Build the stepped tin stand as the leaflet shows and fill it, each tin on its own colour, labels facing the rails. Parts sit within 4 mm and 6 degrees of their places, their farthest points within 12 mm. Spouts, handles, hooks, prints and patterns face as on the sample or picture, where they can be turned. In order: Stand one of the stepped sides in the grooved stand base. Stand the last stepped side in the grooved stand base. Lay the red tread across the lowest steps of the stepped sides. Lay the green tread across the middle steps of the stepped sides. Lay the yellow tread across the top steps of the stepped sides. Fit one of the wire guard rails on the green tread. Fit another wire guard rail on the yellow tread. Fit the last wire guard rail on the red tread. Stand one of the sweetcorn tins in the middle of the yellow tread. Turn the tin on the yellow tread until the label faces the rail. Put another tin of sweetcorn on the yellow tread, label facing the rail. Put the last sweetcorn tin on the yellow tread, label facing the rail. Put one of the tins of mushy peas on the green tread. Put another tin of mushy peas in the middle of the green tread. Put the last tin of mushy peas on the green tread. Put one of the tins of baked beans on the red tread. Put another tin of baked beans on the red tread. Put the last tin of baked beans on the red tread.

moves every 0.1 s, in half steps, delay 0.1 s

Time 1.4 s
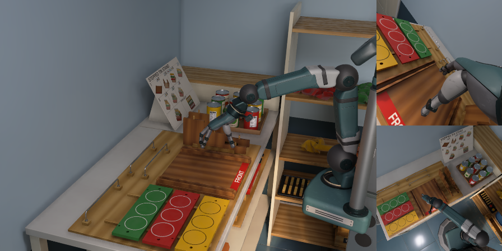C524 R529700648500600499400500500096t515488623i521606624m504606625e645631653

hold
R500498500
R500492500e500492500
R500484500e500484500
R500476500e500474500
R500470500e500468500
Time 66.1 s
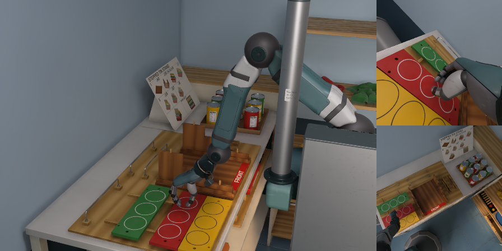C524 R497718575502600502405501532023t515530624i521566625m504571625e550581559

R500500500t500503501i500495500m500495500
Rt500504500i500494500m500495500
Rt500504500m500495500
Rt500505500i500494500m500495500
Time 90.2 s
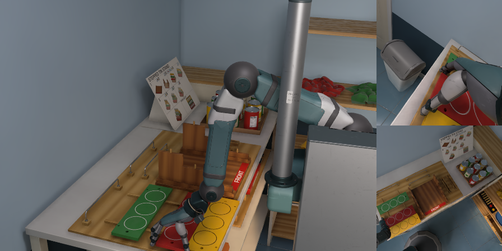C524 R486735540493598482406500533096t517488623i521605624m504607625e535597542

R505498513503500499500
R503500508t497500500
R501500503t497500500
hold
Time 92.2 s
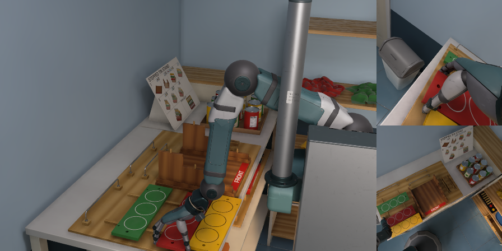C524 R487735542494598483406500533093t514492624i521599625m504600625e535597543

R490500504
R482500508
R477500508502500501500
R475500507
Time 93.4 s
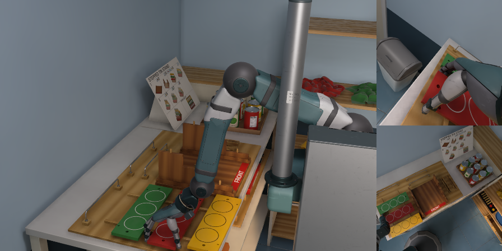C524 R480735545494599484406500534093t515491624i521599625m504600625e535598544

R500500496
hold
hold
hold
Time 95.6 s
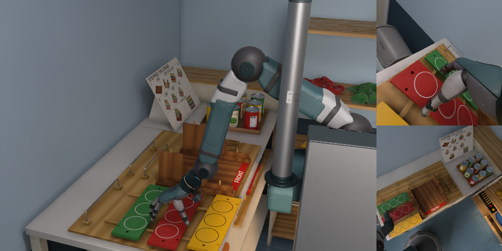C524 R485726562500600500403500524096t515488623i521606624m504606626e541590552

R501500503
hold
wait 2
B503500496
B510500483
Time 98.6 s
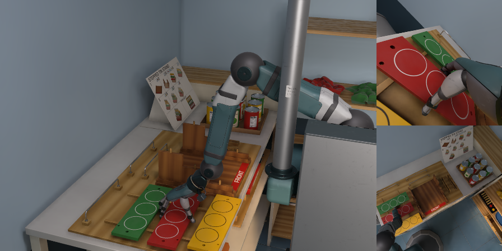C524 R491735578500600500405500531096t515490623i521603625m504602625e542597565

Rt501528505i500483504m500492501
Rt501530504i499482503m500491500
hold
Ri499482503
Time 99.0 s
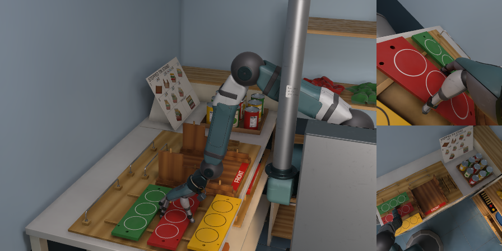C524 R491735578500600500405500531094t515493624i521602625m504601625e542597565

Rm500491501
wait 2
R503488499
R508474497
R528460490
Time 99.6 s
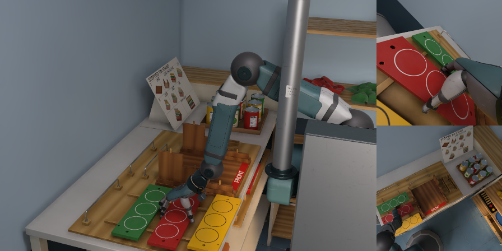C524 R491733578500600500405500531093t515493625i521602625m504601626e543595565

R552454480
R572452473497502501500
R579454470
R582456469497502501500
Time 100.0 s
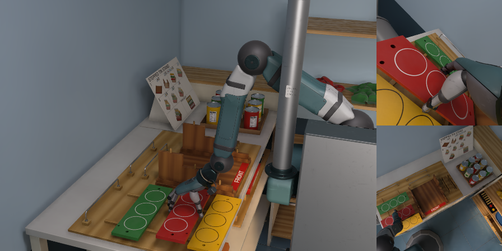C524 R503724574499600499405500532093t515493625i521602625m504601626e549584563

R579458470496504500500
R566466476
R550474479
R527486487
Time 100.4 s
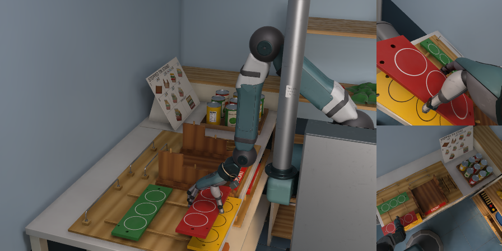C524 R518717568499600498406500534093t515493625i521602625m504601626e555576560

Rt499527503i500482503
R502498501
hold
hold
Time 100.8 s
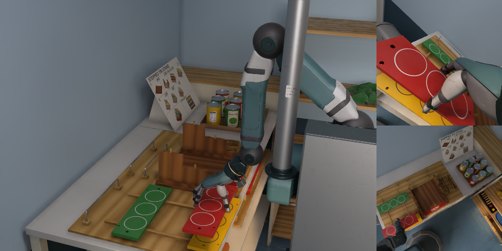C524 R520715567499600497406500533093t514493624i521601625m504601626e556575560

B506500500
B515500500
B527500499
Rt502528503 B538500498
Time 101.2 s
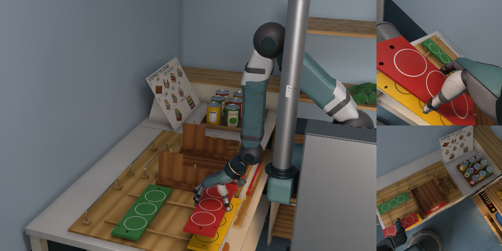C524 R521715570499600498406500533093t513493624i521601625m505601626e558575565

B548500497
B555500497
B561499497
B566499498
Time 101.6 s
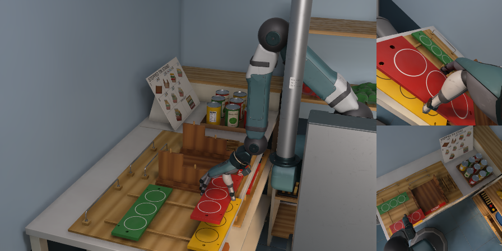C524 R528715590499600497406500533093t514493624i521601625m505601626e565575586

B569500500
B569500501
B567500500
B564500499
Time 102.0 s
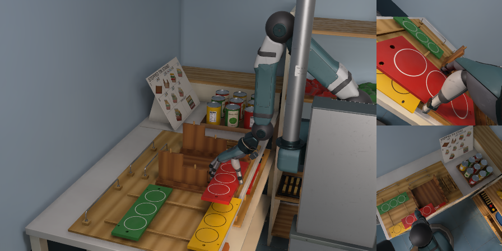C524 R538715618499600497406500534093t514493624i521601625m505601626e575575614

B560500500
B553500500
B544500500
Rt502527503m499490500 B534500500
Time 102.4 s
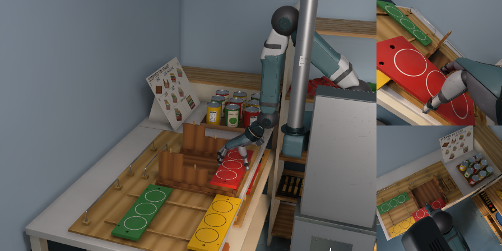C524 R546715641499600497406500534093t514493624i521601625m505601626e583575635

B524500500
B512500500
hold
hold
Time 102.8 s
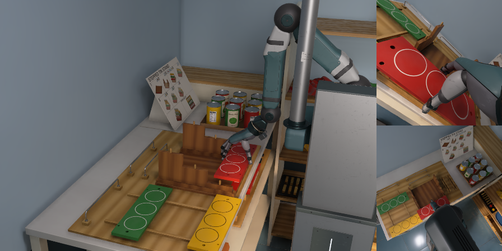C524 R549715649499600497406500534093t515493624i521601625m504601625e585575641

hold
hold
R498498504 B500500500
R482502516503500499500
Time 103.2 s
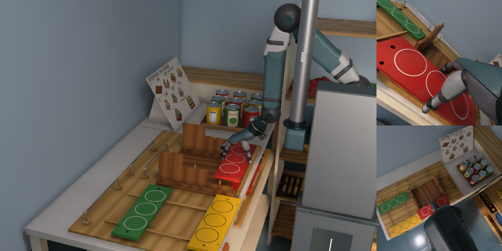C524 R549715648499600497406500534093t515493624i521601625m504601625e585575641

R467506532505498498500
R467512534
R477516525504500502500
R489518511502500501500
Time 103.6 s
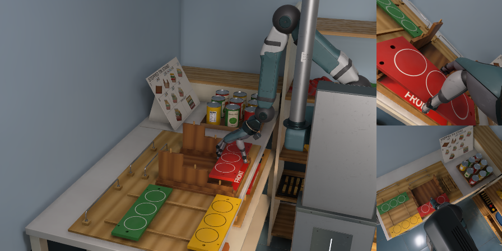C524 R543718654500600500406500533093t515493625i521601625m504601625e583578644

R497514503
R500512500
R502512501
R500514500t500527503m501491501
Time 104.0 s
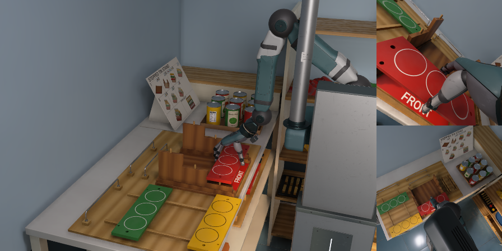C524 R542721655500600500406500533093t515493624i521601625m504601625e580581645

R500514500
R500512500
R500508500
R501504498
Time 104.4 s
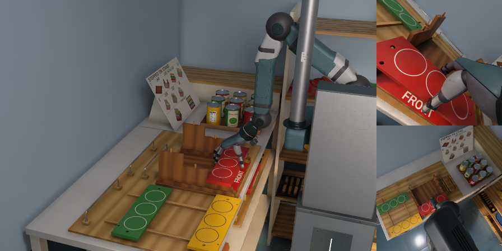C524 R542724655500600500406500533093t515493625i521601625m505601626e579584646

hold
hold
R501498498
hold
hold
Rt499527503
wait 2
Rt499513502i500491502m500495500
Rt501500500i500499500m500499500
R502496501t500498499i500502499m500502500
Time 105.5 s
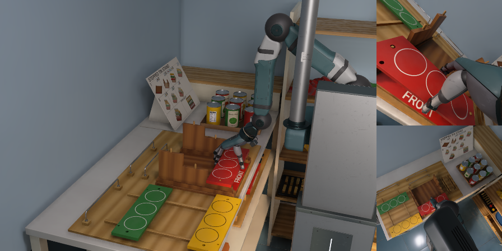C524 R542725655500600500406500534095t515492624i521602625m505601626e578584646

R502492501t500497499i500504499m500504500
R502478501
R503462499499500497500
R516454494496500490500t500499500m500501500
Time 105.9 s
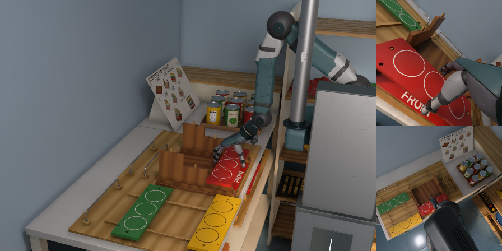C524 R543720655501600500406501533096t515489623i521606624m505605626e582580645

R533458488493500480500t500499500m500501500
R544472483490500472500t500499500
R544486483489500469500
R537494485490500472500
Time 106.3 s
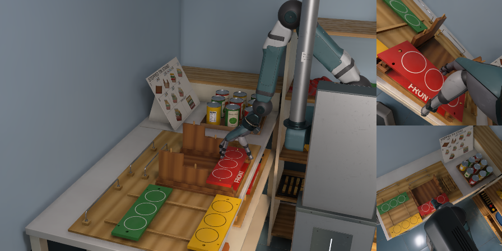C524 R551714652518598494408519533096t515488623i521606624m505606626e589571642

R528496490493500480500
R516496494496500490500
hold
hold
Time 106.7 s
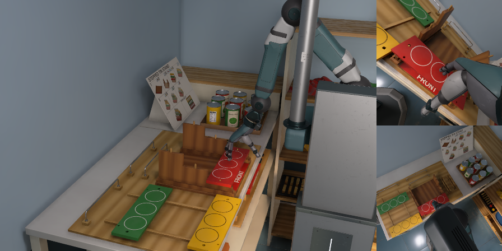C524 R555713650527596491410529532096t515488623i521606624m505606626e591570641

hold
hold
R502500501
R501500503
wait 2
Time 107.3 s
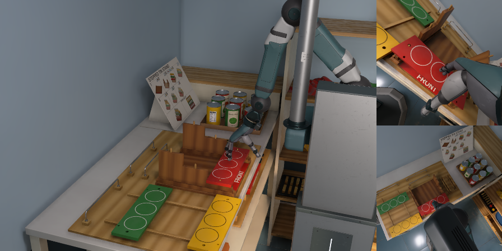C524 R555713650527596491410529532096t515488623i521606624m505606626e591570642

hold
B496500500
B484500500
B468500501
B454500502
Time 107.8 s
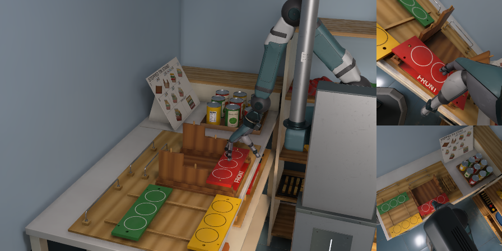C524 R554713647527596490410529532096t515488623i521606624m505606626e589570636

B447500502
B448500502
B457500502
B472500501
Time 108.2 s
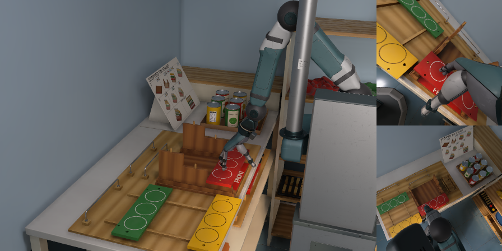C524 R547713626527596491410529532096t515488623i521606624m505606626e581570616

B488500500
hold
hold
hold
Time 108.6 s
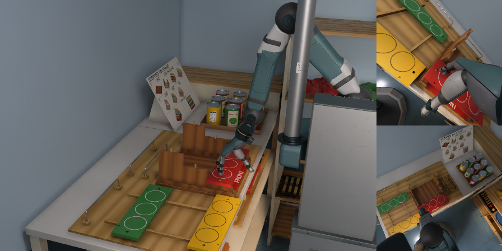C524 R545713622527596491410529532096t515488623i521606624m505606626e580570613

hold
hold
hold
R501514503
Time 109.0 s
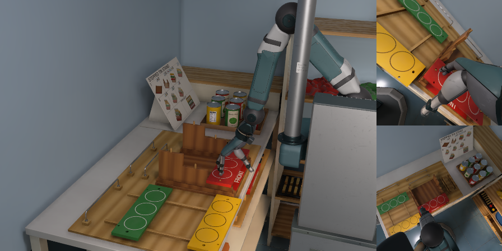C524 R545713622527596491410529532096t515488623i521606624m505606626e580570613

R502526501
R503530499
R503524499
R504524495m499502500
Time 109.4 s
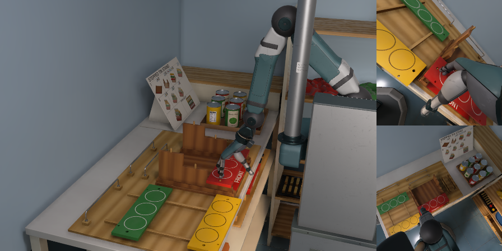C524 R545717622526596491409528532096t515488623i521606624m505604625e577573614

R508530492m499503500
R506534492m499503500
R508540490m499505501
hold
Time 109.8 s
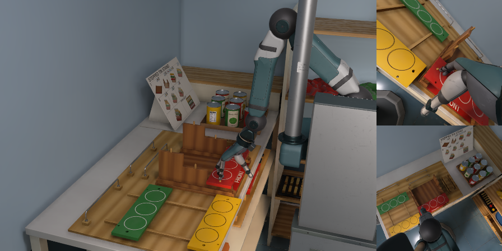C524 R545719622522597493408523532096t515488623i521606624m504602623e575575615

Rm499508503
R508534490m499508504
R508534490492502482500m499509504
Rm499510504
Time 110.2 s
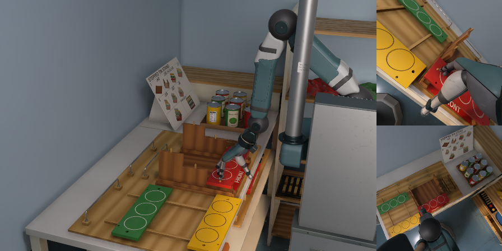C524 R545720622519598494408520532096t515488623i521605624m504602623e575575615

R508534490m499511504
hold
R508536486m499513503
R507536483m498514502
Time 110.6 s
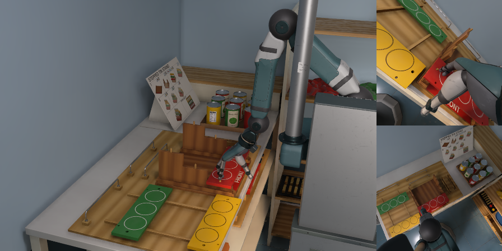C524 R545719622519598494408520533096t515488623i521606624m505601625e575575615

hold
R504538484491500479500m498514501
Rm498515500
hold
R505534487m499516500
R501514492m499516499
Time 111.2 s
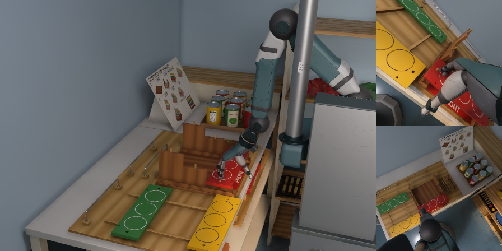C524 R545719622519598494407520532096t515488623i521606624m504602625e575575615

R497488497m499516499
R494460500494500484500m498515498
R493430497m499504499
R482414492497500497500m501492501
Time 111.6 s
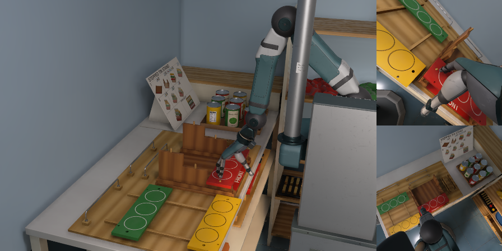C524 R545713622525596492409527532096t515488623i521606624m503618625e583568612

R461420490497500501500m501490501
R427456489498500506500m501492500
R402494485498500510500
R392520483498500514500m500498500
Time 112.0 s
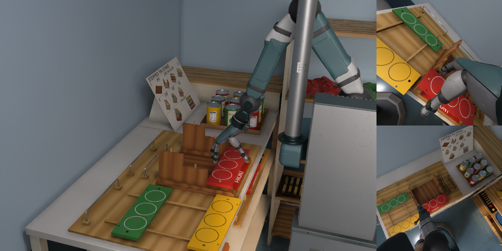C524 R534700620523597490408525532096t515488623i521606624m504608625e586564608

R395528482498502514500
R397534483498502514500
R395536482498500514500
R395538482498500514500
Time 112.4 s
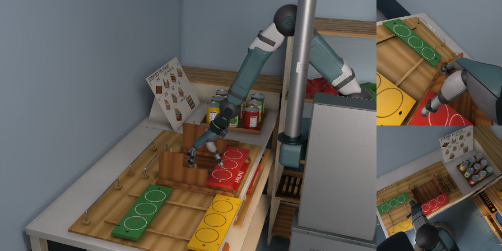C524 R511706617514598489407517532096t515488623i521606624m504606625e573575607

R397538483498500516500
R397540483498502516500
R397540483498500516500
R398544486498500514500
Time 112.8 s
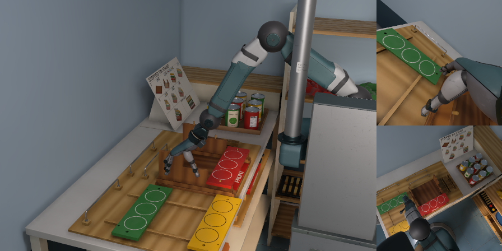C524 R489714613504599487406508532096t515488623i521606624m504606625e562588606

R404548486498500514500
R425548488499500513500
R449544492498500510500
R475528498
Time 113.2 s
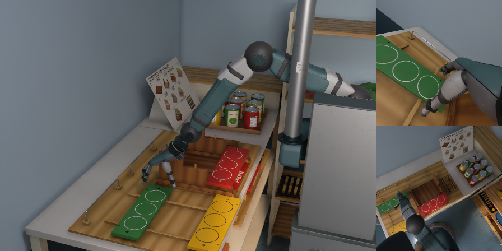C524 R471723611497599486405501532096t515488623i521606624m504606625e555604605

hold
hold
hold
R502500501500500500500 B499500500
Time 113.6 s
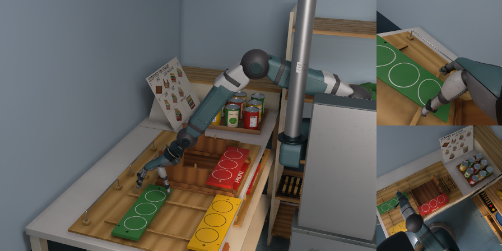C524 R469726611495599486405500532096t515488623i521606624m504606625e554605605

B490500500
B475500500
B461500500
B454500500
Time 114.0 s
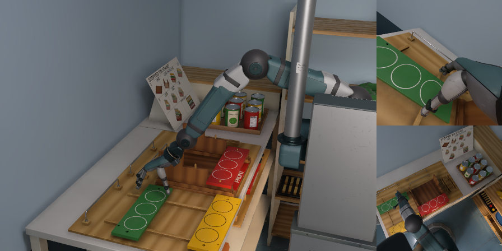C524 R467726605495599486405500532096t515488623i521606624m504606625e551605596

B458500500
B470500500
hold
hold
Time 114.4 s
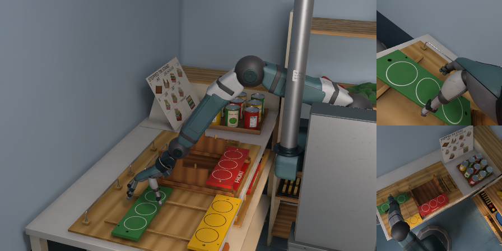C524 R461726590495599486405500532096t515488623i521606624m504606625e547605584

hold
hold
hold
hold
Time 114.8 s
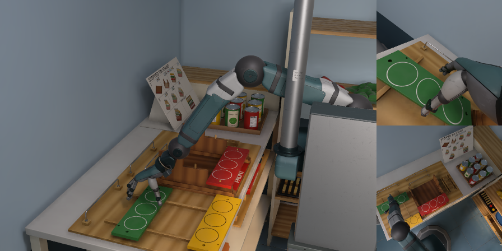C524 R461726590495599486405500532096t515488623i521606624m504606625e547605584

hold
hold
hold
R499518497
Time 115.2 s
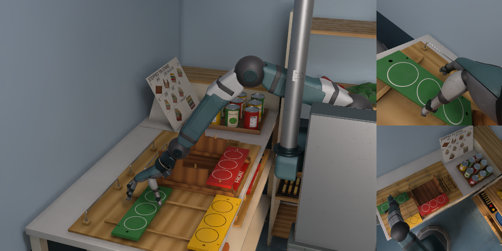C524 R462726590495599486405500532096t515488623i521606624m504606625e547605584

R499534497
R501536498
R500528500
R500522500
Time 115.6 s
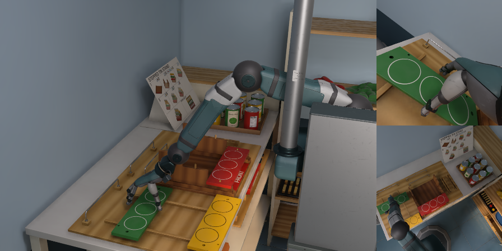C524 R461732590495599486405500532096t515488623i521606624m504606625e545610585

R500520500
hold
hold
hold
